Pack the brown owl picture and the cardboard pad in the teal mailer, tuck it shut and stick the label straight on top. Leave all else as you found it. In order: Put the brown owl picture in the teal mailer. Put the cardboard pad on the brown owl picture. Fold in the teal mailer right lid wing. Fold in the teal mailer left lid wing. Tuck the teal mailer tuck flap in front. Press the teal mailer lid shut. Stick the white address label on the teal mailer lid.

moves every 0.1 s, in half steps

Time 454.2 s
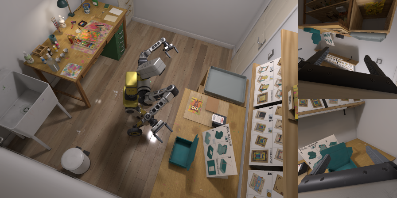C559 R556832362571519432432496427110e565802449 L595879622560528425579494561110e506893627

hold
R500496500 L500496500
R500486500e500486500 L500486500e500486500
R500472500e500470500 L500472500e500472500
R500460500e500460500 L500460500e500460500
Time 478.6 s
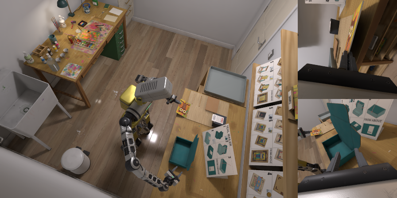C559 R584877310566545560567500426044e492819309 L609912481588533466470594512003e498863519

L527468481
L549448464500500500500
L538458472
L515484490
hold
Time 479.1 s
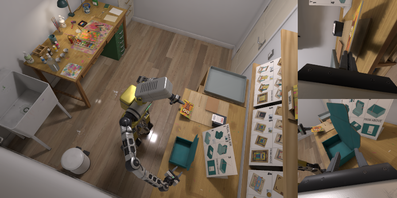C559 R584877310566545560567500426044e492819309 L616904475588533467469594512002e502867518

hold
hold
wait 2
L521482466503498508500e523520492
L542464434505498515500e554544481
L548454421507498519500e572558470
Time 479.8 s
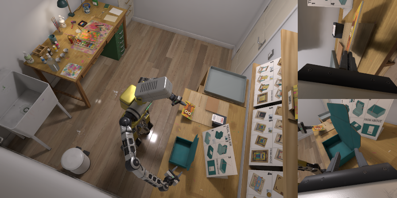C559 R584877310566545560567500426044e492819309 L620901469587538468464592513002e508872516

L540458421507500519500e579558461
L523460417507500517500
L508466414504500514500
L489472409504500512500
L475476405502500510500
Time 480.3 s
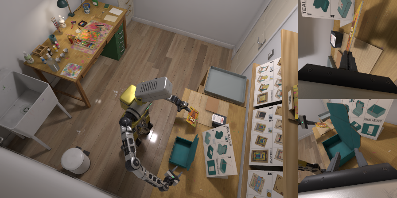C559 R584877310566545560567500426044e492819309 L625891446580552471451585518002e525886501

L468478404501500508500
L466480402503500508500e513524403
L466484402503502508500e508516401
L464486400501502508500e520510420
L464490400501500508500e544504446
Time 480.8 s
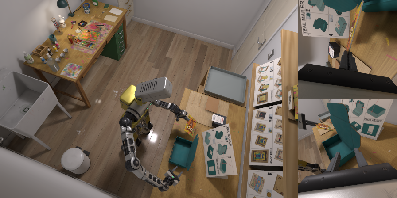C559 R584877310566545560567500426044e492819309 L616886419576559472445581520002e530891477

L464494400501500506500e562500460
L466496400501502506500e571496460
L464498402501502506500e560492448
L464498402501500506500e553488437
L464498400501500506500e541482429
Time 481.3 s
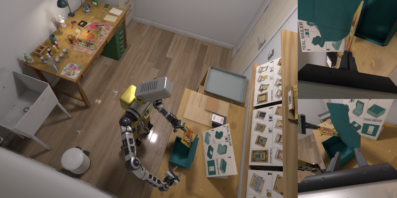C559 R584877310566545560567500426044e492819309 L606885393573563474440577521002e545890463

L464496400501502506500e539476425
L464496400501502506500e545470426
L464498400501502506500e541464425
L467498408501500506500e524462425
L477498443
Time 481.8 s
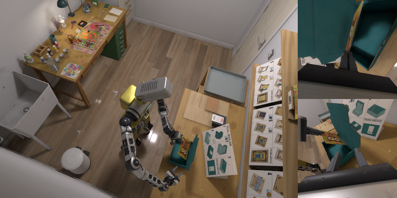C559 R584877310566545560567500426044e492819309 L597884366570567475437574523002e555882443

L491498481500502502500
hold
hold
L514540496503498504500
L525578492505498507500
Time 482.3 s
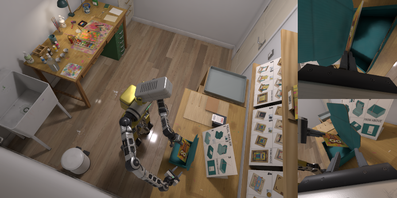C559 R584877310566545560567500426044e492819309 L597887363568569476435572524002e555881441

L527588494504498510500
L519572495504500510530
L510550496503502518500
L500530500502504528533
L490526502501508532500
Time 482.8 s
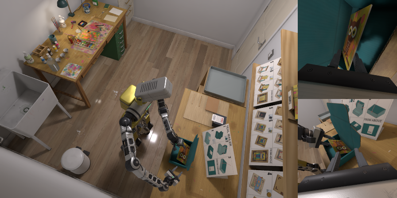C559 R584877310566545560567500426044e492819309 L601904362557579478425561526037e556881442

L485530505499510535503
L483534505496508535500
L483536505495508533500
L485536505495508533500
L486532504493506533500
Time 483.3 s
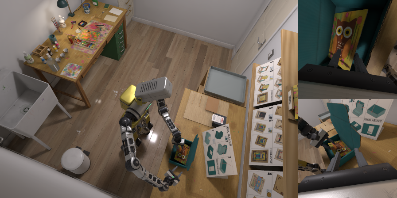C559 R584877310566545560567500426044e492819309 L596913363527592472412536532040e556881443

L486528504494504535500
L488524504494504535500
L488516502495504533500
L490508502495504531500
L492502501497502521500
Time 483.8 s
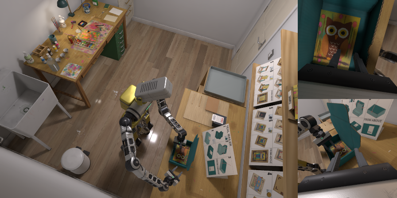C559 R584877310566545560567500426044e492819309 L593918364496594466406508534040e558880442

hold
hold
hold
L506456511493500497500
L514414524489500494500
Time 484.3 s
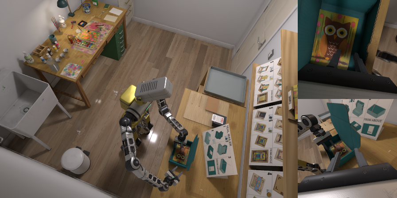C559 R584877310566545560567500426044e492819309 L593915365494593464406507534040e558881443

L522406537487502492500
L529420544485502494503
L543438556485504496500
L555452564485504496500
L562462571483504495500e519506544
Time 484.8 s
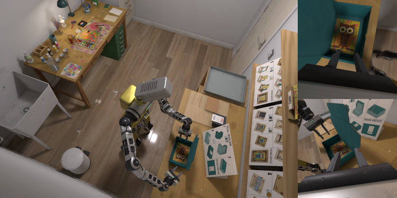C559 R584877310566545560567500426044e492819309 L603895378498588452408517535043e563882452

L565470577481504493505
L567476578482504489500
L571478578481504483504
L573478575480502479500e509504555
L575480573480500475504e504504552
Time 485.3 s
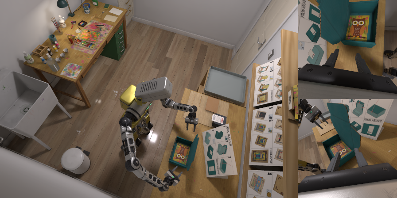C559 R584877310566545560567500426044e492819309 L622888399506577437412534533052e567884467

L578482569481498471500e504502548
L583484566483496468504e503500544
L585488563485492468500e502498536
L587490561487488468500e500498528
L590494558491484469500e503498522
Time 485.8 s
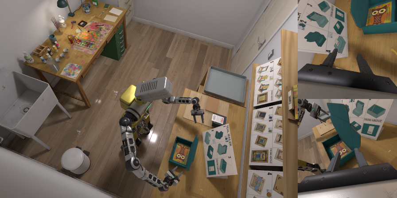C559 R584877310566545560567500426044e492819309 L644884416530562427425562522060e567884478

L592498558493482471500e505498515
L593502562495478470500e506498511
L594504566498474472500e505496507
L592510568500472474500e509494505
L589512573502470477500e511494502
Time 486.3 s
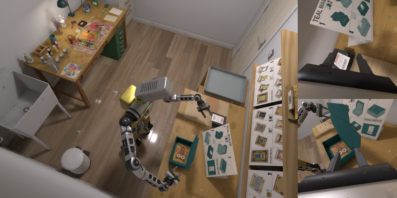C559 R584877310566545560567500426044e492819309 L669884434559547434441581505060e570883481

L585514575507468479500e514494500
L581516578509468480500e516492497
L576518581512468484500e518490497
L572520582512468486500e522488497
L566522585514466488500e523486494
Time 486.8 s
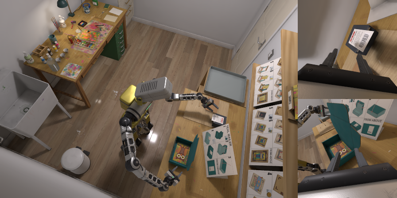C559 R584877310566545560567500426044e492819309 L690889455582539458456590498060e575880481

L560526582517466491500e525484490
L554530574518468497500e530480483
L549532567519470503500
L541538552518472511500
L532540535517474516500
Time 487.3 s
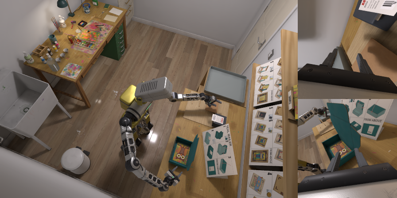C559 R584877310566545560567500426044e492819309 L705897475590543489457590501060e583874477

L518528513510484513500
L506510501
hold
hold
hold
hold
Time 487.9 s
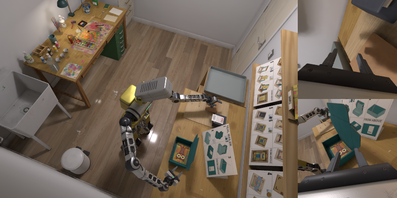C559 R584877310566545560567500426044e492819309 L707900477588548497452588501060e587871474

L500500498
L499500496
hold
hold
hold
L502516500
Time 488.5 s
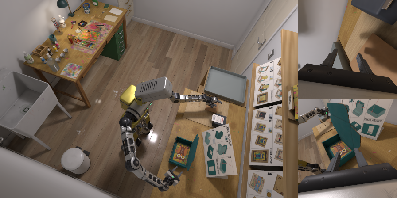C559 R584877310566545560567500426044e492819309 L707900476588548497452588501060e587871474

L502532500
L500540500
L498536500
L483522505500502500500
L467508511
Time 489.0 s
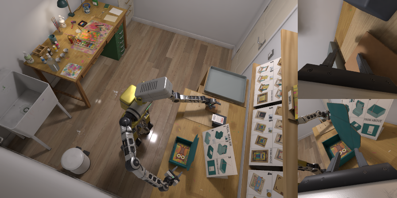C559 R584877310566545560567500426044e492819309 L706908477588548497452588501060e586871475

L458506515e456538503
L460504515500500502500e460532500
L473490508
L487472508500502502500
L476470530500512502500
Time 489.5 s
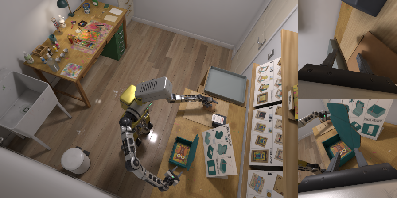C559 R584877310566545560567500426044e492819309 L698905480587549496452587502060e578878476

L454482554501524504500
L437494561501530504500e449512601
L430498554500530502500e442506592
L422504547500528500500e434504583
L424506543500526498500e434502569
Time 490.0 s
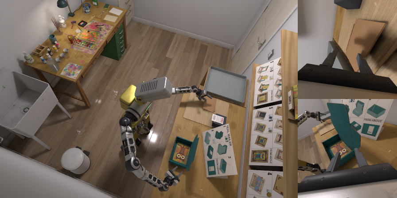C559 R584877310566545560567500426044e492819309 L682903494583551476452586514060e564880500

L450506526
hold
hold
hold
L500500500500502500500
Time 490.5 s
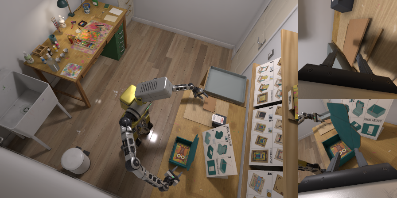C559 R584877310566545560567500426044e492819309 L675904497582550471453587517060e559881504

hold
L504514499
L514540498
L526544496
L533524491
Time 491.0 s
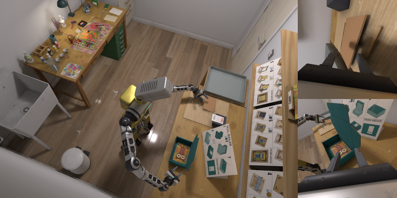C559 R584877310566545560567500426044e492819309 L678910496581550470453587517060e562880503

L533502489500500498476
L529494489
L521492493498500498470
L514490496497500496500
L508490497499500496481
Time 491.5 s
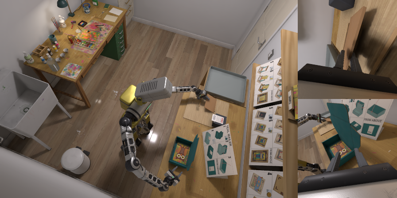C559 R584877310566545560567500426044e492819309 L685909494582548469455588517019e568878501

L506490497
L481480497
L447454496e444520515
L439452498
L465472499
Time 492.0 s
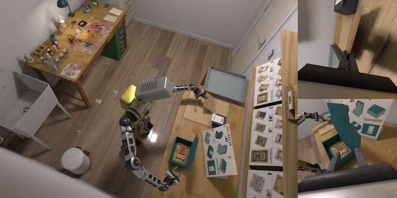C559 R584877310566545560567500426044e492819309 L677901493583547470456588517006e560881503

hold
hold
hold
hold
L500500502
hold
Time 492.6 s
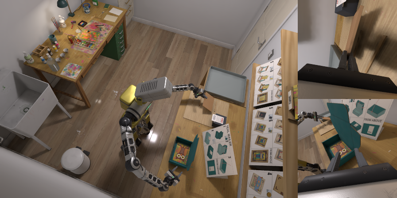C559 R584877310566545560567500426044e492819309 L676900493583547469456588517006e559881504

L500500502
hold
hold
L470490464500500502500
L438480431501500506500e448526476
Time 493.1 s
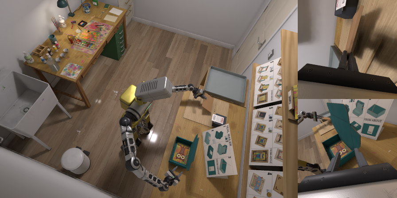C559 R584877310566545560567500426044e492819309 L672899489582548469455588517006e557882503

L422476417501500506500e441530463
L424476419503500506500e447526460
L426478417503500508500e451522457
L426476417501500508500e454520455
L424476417501500508500e456516452
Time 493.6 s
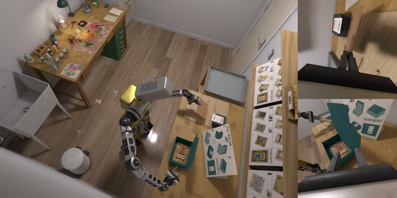C559 R584877310566545560567500426044e492819309 L651892467579554471449584519006e543889492

L424476417501500508500e458514450
L426478415503500506500e461510446
L428478414503500506500e463508443
L431480412501502508500e468504438
L435482409502502510500e480500453
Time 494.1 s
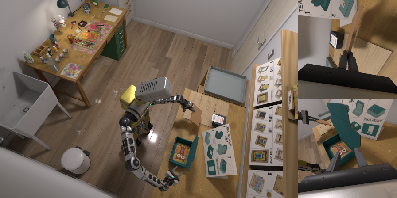C559 R584877310566545560567500426044e492819309 L632887444575560472444580521006e532891477

L438484405503500508500e491498469
L440486404503500508500e503500479
L444488402501500508500e515500479
L448490401501502506500e530500483
L451494398501502506500e544500485
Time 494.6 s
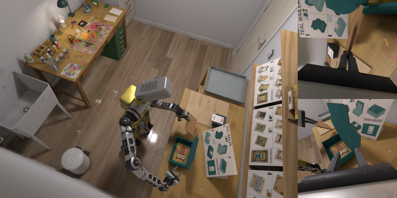C559 R584877310566545560567500426044e492819309 L617883418572565474439576522006e533891471

L457498396e558496481
L461500395501500504500e553492465
L461504395e547490452
L461502393500502502500e544486444
L461502393500502502500e539482437
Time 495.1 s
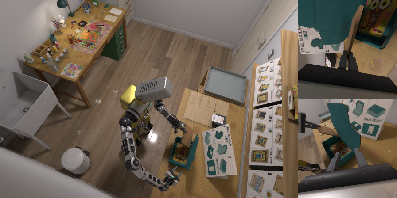C559 R584877310566545560567500426044e492819309 L606883389570567475437574523006e547889460

L462502393e542474434
L463502393e538468431
L461502393500502502500e537462427
L462502401501502504500e527460429
L478500439
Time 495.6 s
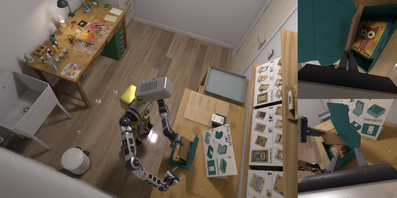C559 R584877310566545560567500426044e492819309 L596884362569568476437574524006e556880441

L493500479
hold
hold
L514540496501500504500
L525576492503500508500
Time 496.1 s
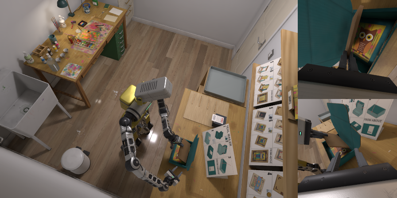C559 R584877310566545560567500426044e492819309 L598890360568570476435572524006e556879440

L527584492504500510500
L519570493502500512527
L508550497503502520500
L496532501502504528530
L488526504501508532500
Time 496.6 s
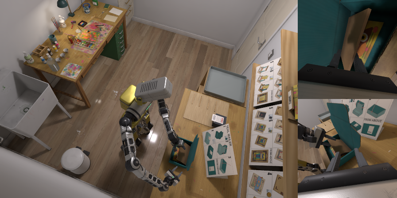C559 R584877310566545560567500426044e492819309 L600904359553581476423558527038e557880440

L483530505499508533500
L481534505497508533500
L481534505495508533500
L483534505495508533500
L485532505496506535503
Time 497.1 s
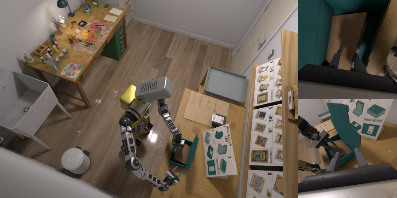C559 R584877310566545560567500426044e492819309 L595913361524593471411533532038e556880442

L486528504496506535500
L488522504495504533500
L488514504495502533500
L490508504495502533500
L494500501497502521500
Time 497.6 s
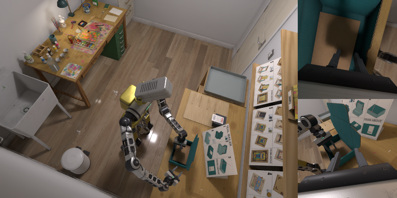C559 R584877310566545560567500426044e492819309 L593918362494594466406507534041e558879441

hold
hold
L500500500500500500500
R502500500 L502494502
R508500499 L506460511493500497500
R514502498 L511424520489500494500
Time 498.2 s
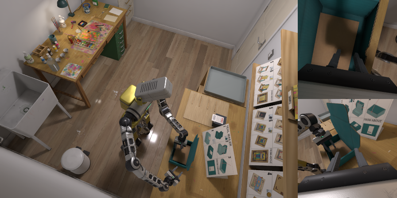C559 R585877310566545560567500426044e493819309 L593914362494593464406507534041e559879442

R516502497 L515414530485498494500
R514502498 L520420535483494497500
R516502497 L527432540482488501500
R516500497 L534444545481482505500
R516500497 L538454549479478509500
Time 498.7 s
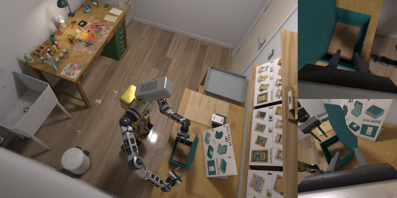C559 R589878309566545560567500426044e497821310 L599894372499586450404513524041e560882448

R516502497 L540458550477478510503
R516502497 L541460552477476510500e489510520
R516502497 L541460552477476510500e488508516
R515502495 L541460552477476510500e494506513
R516502497 L544462550477478510500e500504512
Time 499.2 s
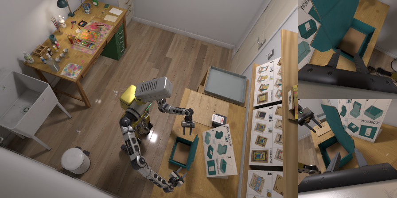C559 R593878308566545560567500426044e502823312 L610882387505574433400507500044e558885454

R516502497 L549468539479480509500e509500505
R516500497 L556474523483484507500e520492497
R516502497 L569484501490488504500
R514502498 L572494484494492503500
R508502499 L548500486
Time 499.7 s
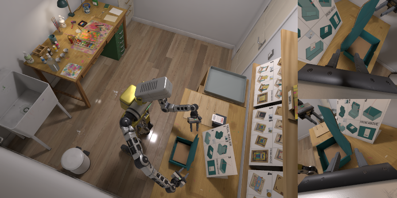C559 R597879308566545560567500426044e507826315 L626877391510565424401500487044e565882453

hold
L500500500
hold
hold
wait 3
L500502498
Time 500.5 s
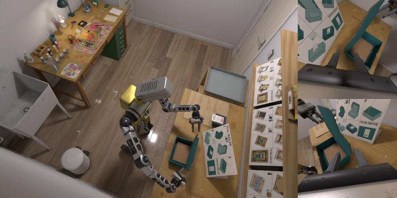C559 R597879308566545560567500426044e508826315 L628877390511564424401500486044e566881453

hold
hold
hold
R516512514 L501516484
R533522527 L504530465
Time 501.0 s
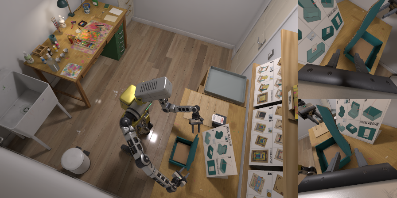C559 R600880310566545560567500426044e509827316 L628879387511564424401500486044e566881452

R540528536 L507538454
R536526533500502500484 L506534459500500500485
R518516525500508500500 L496522474500494500500
R499506518500514500487 L486506490500486498480
R486498512500520500500 L481498497500480498500
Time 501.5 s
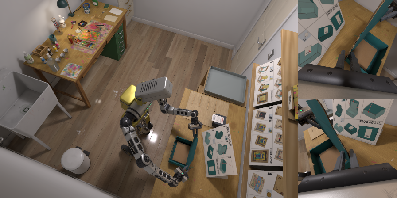C559 R604885316570545555561500421015e510828316 L628885381516565425402501479016e562882450

R488498516500520500500 L481498495500480500497
R494498513500512500500 L487500494500486500500e483508507
Le509508529
Le527504544
Le532502548
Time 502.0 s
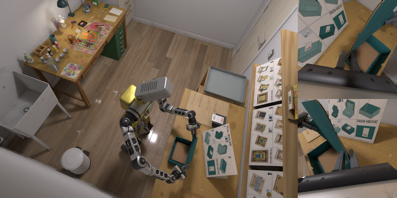C559 R603884317575546549555500416015e502825312 L626885380522565427404501471014e560884454

R501500508502506500492 L496500499498494502493e523502541
R500500510502520500492 L491500495498482500493e498506523
R495498507500532500495 L491500497500470500495
R493498509500536500500 L489500496500464500500
R497498507500538500500 L491500495500462500500
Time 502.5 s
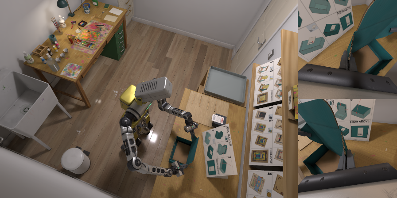C559 R602884320584546530534500406002e495823310 L624885379538564434413500450002e558886458

R499500506500538500500 L493500495500462500500
R499500508500538500500 L495500495500462500500e475502484
R499502508500538500500 L493502495500462500500e495500497
R499502508500536500500 L493500493500464500500e499498494
R501500508500536500500 L495500493500464500500e500496486
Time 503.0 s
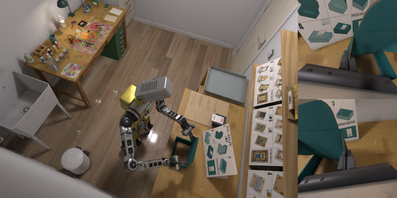C559 R602884322589546499499500400002e488830309 L622885378559564451436500423002e552887454

R499500508500536498500 L494500491500464500500e508494485
R499502508499536496500 L493502493500464498500e510494486
R500502510499534494500 L491504493497464496500e502494486
R496502511498532490500 L489504496495466493500e498496488
R491506509497528484500 L487506496494472487500e500502502
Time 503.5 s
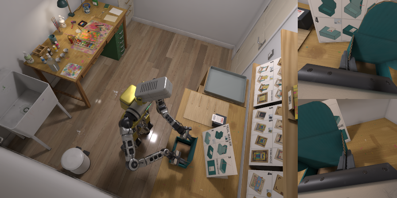C559 R601885324586540469466500406002e490841312 L620885376576559473466500406002e552885450

R485508510495522479500 L482510501491480479500e495508517
R482510511492514473500 L481514505488486474500e484512529
R477514510489508469500 L479516507487492470500
R477516508487500468500 L477518508489500467500
R477516506485494468500 L479520509491506467500
